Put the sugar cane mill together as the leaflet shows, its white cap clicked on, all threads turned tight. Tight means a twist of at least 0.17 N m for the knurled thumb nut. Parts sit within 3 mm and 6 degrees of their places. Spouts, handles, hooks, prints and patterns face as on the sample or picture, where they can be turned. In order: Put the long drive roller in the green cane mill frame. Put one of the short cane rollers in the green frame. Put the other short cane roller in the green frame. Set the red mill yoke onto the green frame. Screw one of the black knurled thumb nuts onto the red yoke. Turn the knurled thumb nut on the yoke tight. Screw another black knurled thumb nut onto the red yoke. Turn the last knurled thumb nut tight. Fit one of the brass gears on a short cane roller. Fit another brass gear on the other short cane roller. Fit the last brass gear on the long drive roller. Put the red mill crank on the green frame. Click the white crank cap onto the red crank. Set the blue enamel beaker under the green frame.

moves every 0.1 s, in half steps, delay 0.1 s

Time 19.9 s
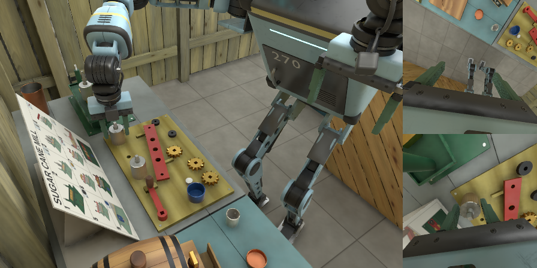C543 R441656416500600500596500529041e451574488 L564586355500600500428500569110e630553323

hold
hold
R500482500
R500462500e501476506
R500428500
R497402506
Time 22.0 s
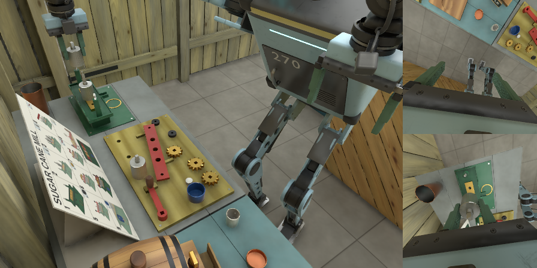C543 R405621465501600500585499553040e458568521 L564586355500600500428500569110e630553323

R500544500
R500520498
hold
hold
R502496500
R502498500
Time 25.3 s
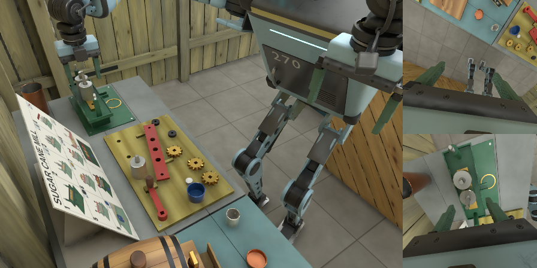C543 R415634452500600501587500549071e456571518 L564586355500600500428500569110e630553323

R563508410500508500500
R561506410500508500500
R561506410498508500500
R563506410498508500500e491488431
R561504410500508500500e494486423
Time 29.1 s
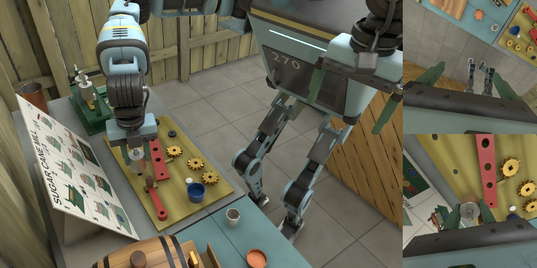C543 R461647384500600500596500529040e457573459 L564586354500600500428500569110e630553323

R470424543500494500500
R457446564500492500500
R446460575500492500500
R444470579500490500500
R444472581500490500500
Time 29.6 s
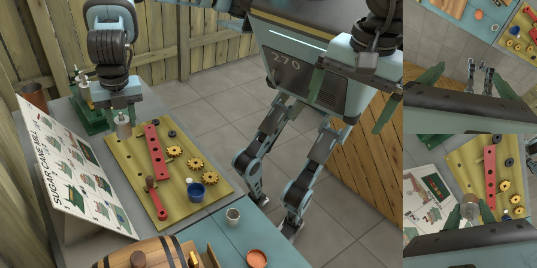C543 R451631399500600500594500535040e454564474 L564586355500600500428500569110e630553323

R444470581500490500500e496492580
R444470581500490500500e499496572
R444470579500490500500e503498573
R444472581500492500500e505498567
R444472581502492500500
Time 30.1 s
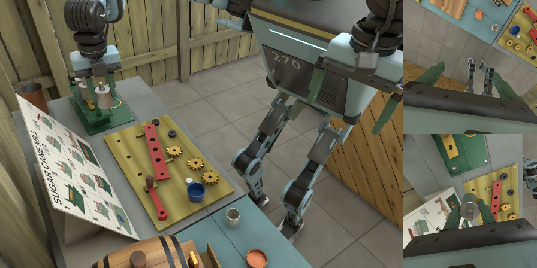C543 R435624421501600499590500544040e452563495 L564586355500600500428500569110e630553323

R444476581502490500500
R442484581500490500500
R444494579500490500500
R455518564500492500500
R470540543
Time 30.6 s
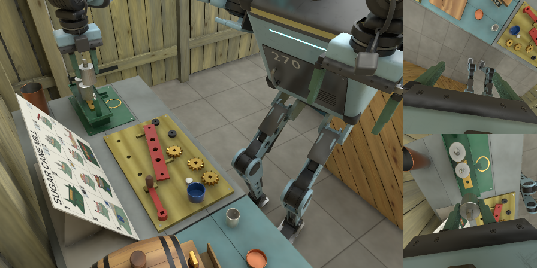C543 R420620443501600499586500552040e455566511 L564586355500600500428500569110e630553323

R484544521500498500500
R495534506
R500516500
hold
hold
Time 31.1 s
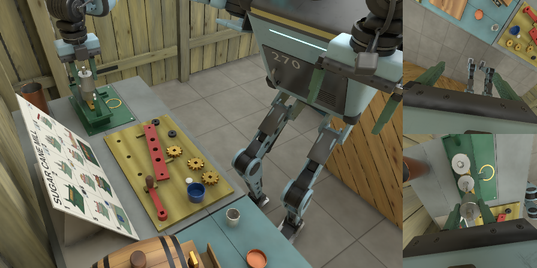C543 R416630447501600499585500553040e455570514 L564586355500600500428500569110e630553323

hold
hold
hold
R502496498
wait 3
R500510502
R500524502502500502500e498500496
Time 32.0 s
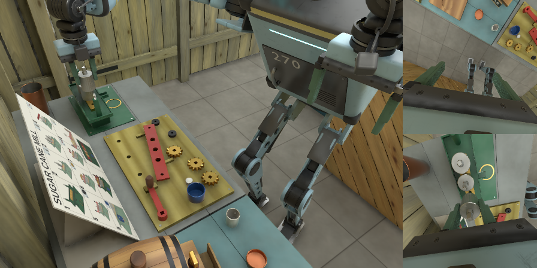C543 R417630447501600499585500553040e455570514 L564586355500600500428500569110e630553323

R502542500e498502496
R502548498
R500542500
R498524500
R500512500
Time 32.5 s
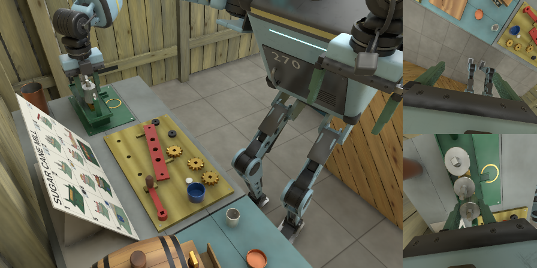C543 R417641447500600500585500553040e455572513 L564586355500600500428500569110e630553323

R502508500
R502510500
R500510500
R500506500
hold
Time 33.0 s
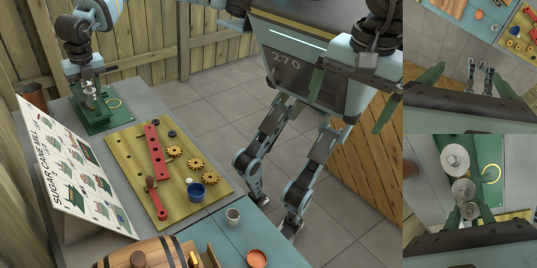C543 R417644447500600500585500553040e454573513 L564586355500600500428500569110e630553323

hold
R500502500500500500514
hold
hold
hold
hold
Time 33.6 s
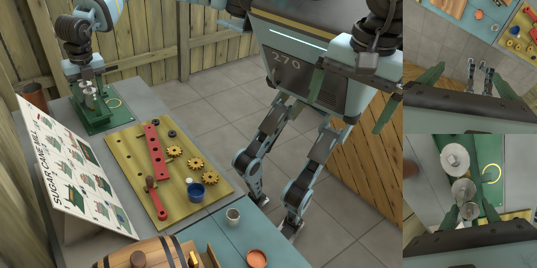C543 R417645447500600500585500553054e454574513 L564586355500600500428500569110e630553323

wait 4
R498502502
hold
R500500500
hold
R500496500
R500484500
R502466500
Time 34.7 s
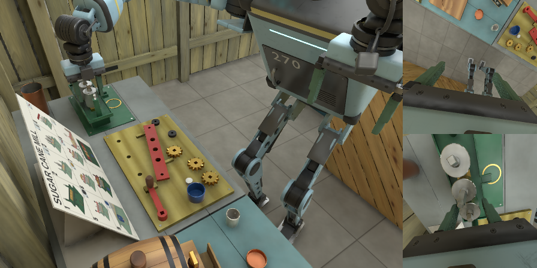C543 R417645447500600500585500553054e454574513 L564586355500600500428500569110e630553323

R506438497
R515420491500502500496
R537432473500506500500
R561460456500508498500e498480484
R576490443500510498500e495482473
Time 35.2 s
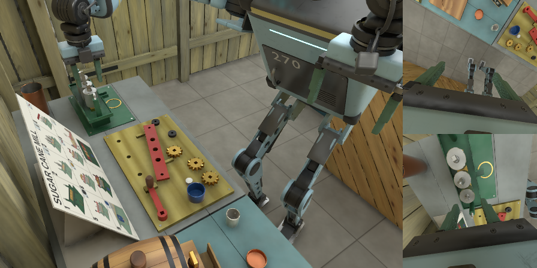C543 R421629444500600500586500551050e455570514 L564586355500600500428500569110e630553323

R582514440500512500500e493488469
R582534442500514500500
R580546442500512500500
R576552443500512500500
R576556445500512498500
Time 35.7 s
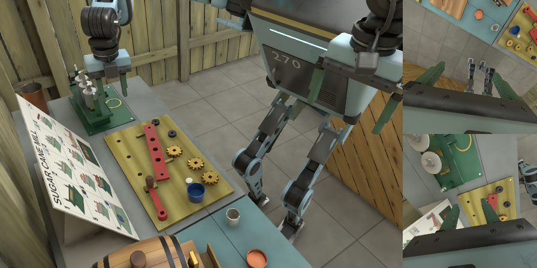C543 R442634429500600500591500541050e453568505 L564586355500600500428500569110e630553323

R574556445500512498500e492508437
R574554445498512500500e495506433
R571552449498510500500e499510434
R563552454500510500500
R541544470
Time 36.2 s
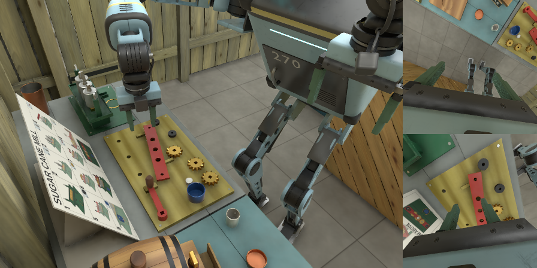C543 R463649414500600500595500531050e451570487 L564586354500600500428500569110e630553323

R517536486
R504520496498502500500
hold
hold
hold
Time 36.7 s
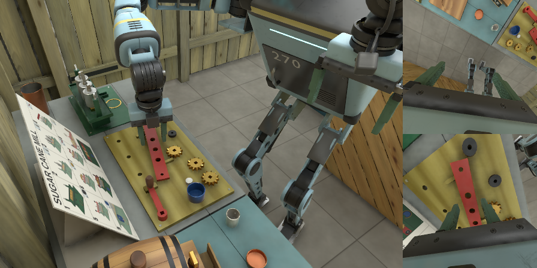C543 R468656410500600500596500528050e451574480 L564586355500600500428500569110e630553323

R500508498
R500516498
R500518498
R500514500500498500500
R500508500
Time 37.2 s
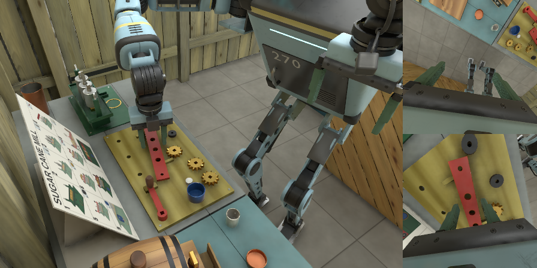C543 R469659409500600500596500528050e451575480 L564586355500600500428500569110e630553323

hold
hold
R500500500500500500460
R500500500500500500460
R500500500500500500460
R500500502500500500466
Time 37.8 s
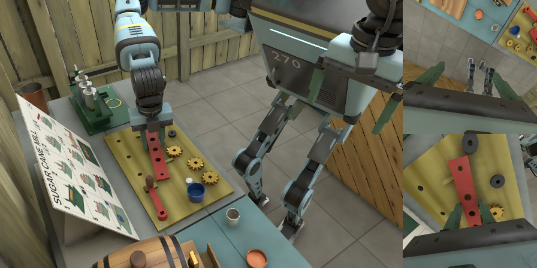C543 R469660409500600500596500529033e451576479 L564586355500600500428500569110e630553323

hold
R500500500
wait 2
R500484500
R498466502
R485442513500498500500
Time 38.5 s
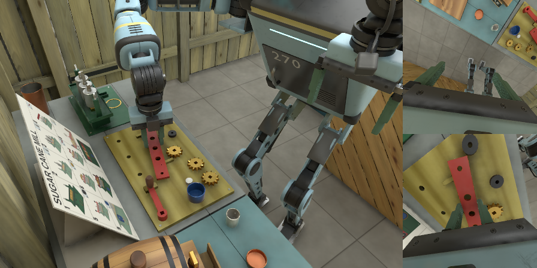C543 R468658410500600500596500529033e451575480 L564586354500600500428500569110e630553323

R467428529500496500500
R447432545500494500500e501470566 Le502500500
R434446556500492498500e503480571
R428452561500490500500e507488575
R427452563500490500500e509492571
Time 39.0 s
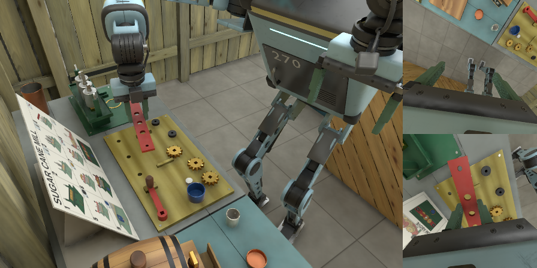C543 R456641420500600500594500534033e451569494 L564586355500600500428500569110e630552323

R427452563500490500500e511496567
R426450559500492500500e512494558
R426454561500492500500
R426452561500490500500
R425456563500490502500
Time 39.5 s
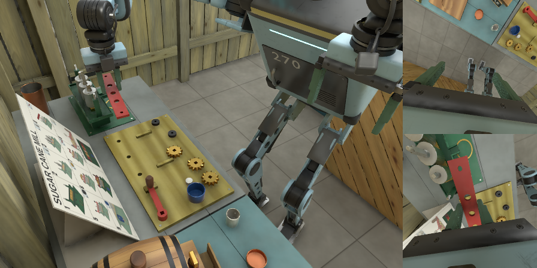C543 R435629437501600500591499542033e454568511 L564586354500600500428500569110e630553323

R425462563500490502500
R423470567500490500500 L500500500
R421480567500490500500e506498517
R430490557500492500500
R443498547500492502500
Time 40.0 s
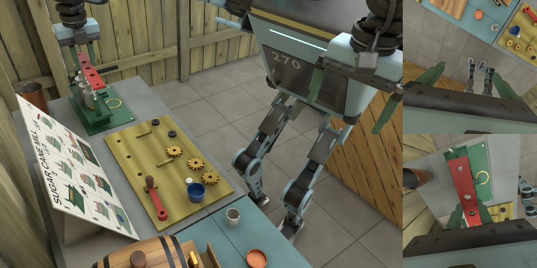C543 R414621455501600499586499551033e457569519 L564586355500600500428500569110e630553323

R467514529
R485524513
R496518502
hold
hold
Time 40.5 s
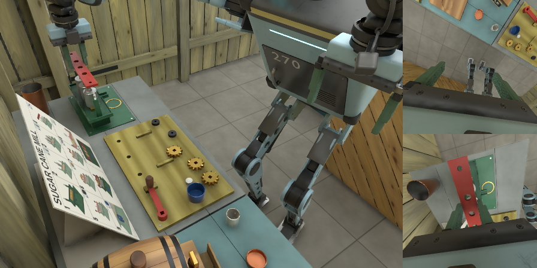C543 R408624460500600499585500553033e457570520 L564586355500600500428500569110e630553323

hold
R502502500500500498500
R502508500
R502512500
R502514500
R500518500
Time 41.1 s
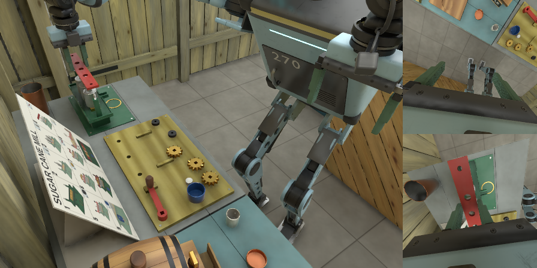C543 R408626460501600500585499553033e457570520 L564586355500600500428500569110e630553323

R500522500
R500522500
R500518500
R500516500
R500516500
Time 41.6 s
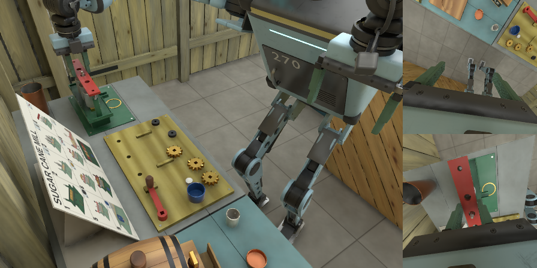C543 R408632460501600500585499553033e457572520 L564586355500600500428500569110e630553323

R500516500
R500514500
R500514500
R500512500
R500506500
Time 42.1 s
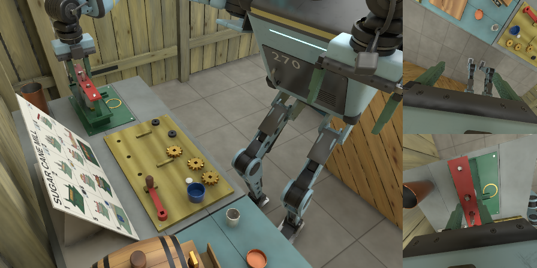C543 R408636460501600500585499553033e457573520 L564586355500600500428500569110e630553323

hold
hold
R500502500500500500514
hold
hold
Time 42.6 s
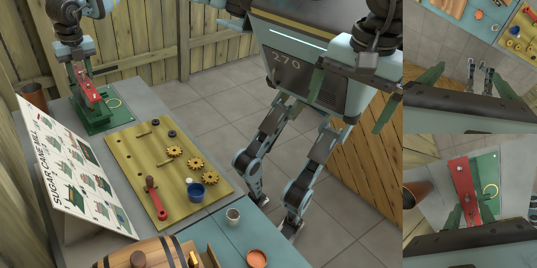C543 R408637460501600500585499553046e457574520 L564586355500600500428500569110e630553323

hold
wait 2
R500484500
R500464500
R502438500500498500500e502480500
R508426499502496500492e502472498
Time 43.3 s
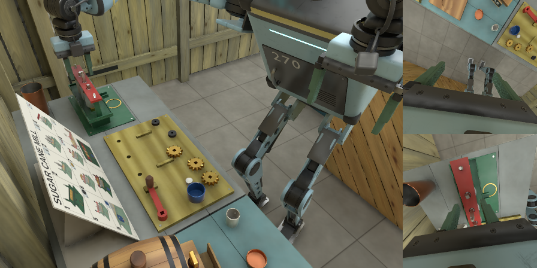C543 R408632460501600500585499553047e457573520 L564586355500600500428500569110e630553323

R525444490502488500500
R546476480500480500500
R563506474500472500500
R573526469500466500500
R580542468500462500500
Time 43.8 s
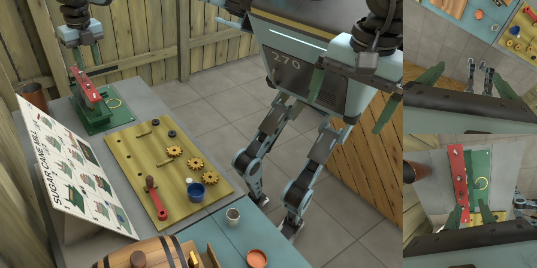C543 R419624456500600501574499568039e458570522 L564586355500600500428500569110e630553323

R580550468500462500500
R580552468500464500500
R580552468500464498500
R580550468498464498500e494502483
R580550466498462500500e490500475
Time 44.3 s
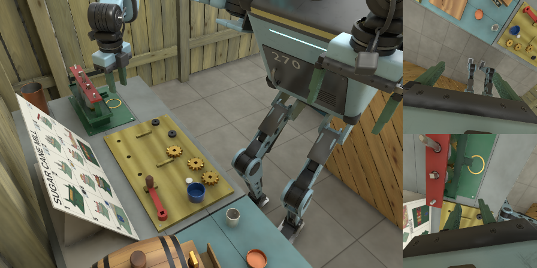C543 R441637447500600501546499589039e458573522 L564586355500600500428500569110e630553323

R578550466500462500500e487502469
R578550467500464500500e485504464
R573548469500466500500
R567546472498468500500
R544542482498480500500
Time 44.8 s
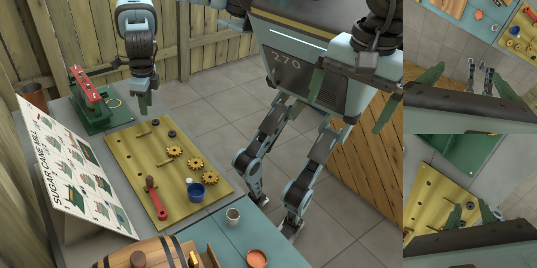C543 R462651438500600500513500599039e454574513 L564586355500600500428500569110e630553323

R521534492500492500500
R506520497
hold
hold
hold
R500510502
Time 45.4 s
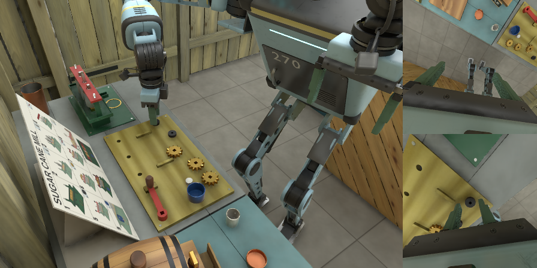C543 R467657436500600500506500600039e453576508 L564586355500600500428500569110e630553323

R500520502
R500522502
R500518500
hold
R500504500
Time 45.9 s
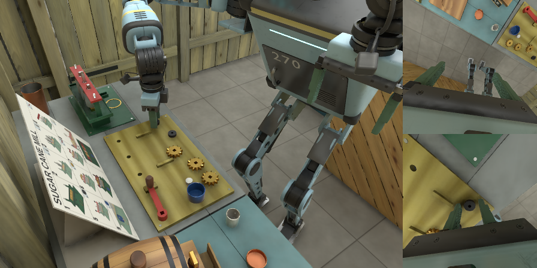C543 R467661437500600500506500600039e453578507 L564586355500600500428500569110e630553323

hold
R500500500500498500461
hold
hold
hold
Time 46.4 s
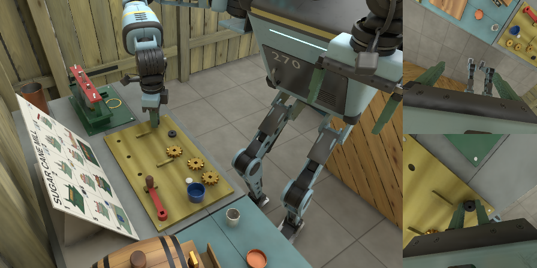C543 R467662437500600500506500600024e453578507 L564586355500600500428500569110e630553323

hold
hold
R500484500
R496464500500498500500
R478440500500486500500e504474517
R458424500500470500500e506472521
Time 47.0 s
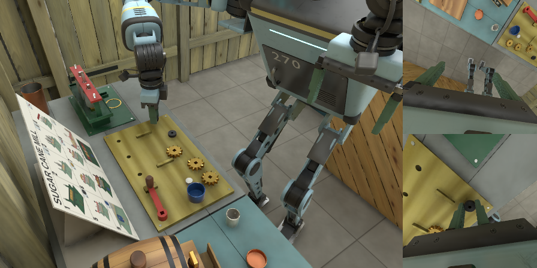C543 R466656437500600500504500600024e453577508 L564586355500600500428500569110e630553323

R434426499500452500500e508476519
R416438498500438500500e505482511
R408444497500432500500e502482498
R406442497502432500500
R408442497502432502500
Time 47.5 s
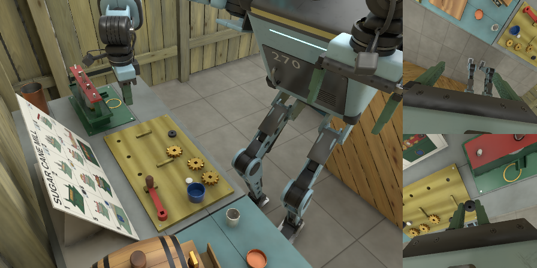C543 R445638436501600500454501589024e454570512 L564586355500600500428500569110e630553323

R410446497500432502500
R422458498500442500500
R440474498500454500500
R464502498500472502500
R484522498500488502500
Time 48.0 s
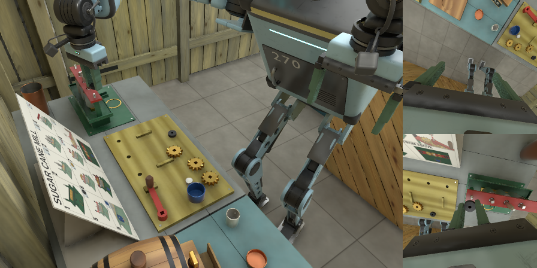C543 R425627435502600500416501555024e454568507 L564586355500600500428500569110e630553323

R496520500
hold
hold
hold
R500502500500496500500
R500504500502490500500
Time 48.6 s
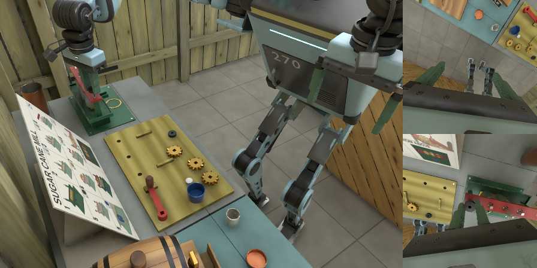C543 R424630435501600500415501552024e453569507 L564586355500600500428500569110e630553323

R500506500502490500500
R500508500500492500500
R500510500
R500512500500498500500
R500514500
